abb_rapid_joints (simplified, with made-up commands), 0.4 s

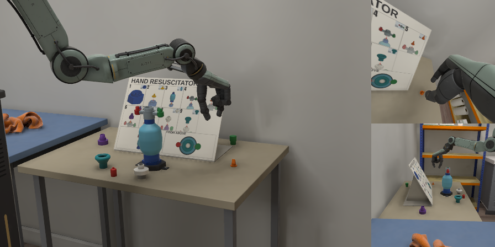R joints 45 18 81 11 -60 -17, 563 -409 953, 5 -3 -100, 86 -50 6, 17, tips 20 29 149, 20 78 150, 8 52 89, -13 49 80. Torso joints 821. Base. Camera -890 -992 1328, 87 42 -25, 42 -91 -4
MoveAbsJ [45.2,17.9,80.7,11.3,-59.7,-17.3], v10, fine, tool0;
g_MoveTo 17.1;
Set_thumb [19.5,29.3,148.9];
Set_index [20.4,78.5,150.3];
Set_middle [7.5,52.5,89.3];
Set_ring [-13.2,48.5,79.9];
Set_torso [821.3];
Set_base [0.0,0.0,0.0];

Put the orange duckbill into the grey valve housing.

MoveAbsJ [48.3,26.9,60.2,18.1,-48.1,-27.5], v300, fine, tool0;
g_MoveTo 10.1;
Set_thumb [19.8,36.2,148.5];
Set_index [20.5,75.9,150.3];
Set_middle [7.6,52.5,90.3];
Set_ring [-14.3,48.5,79.9];
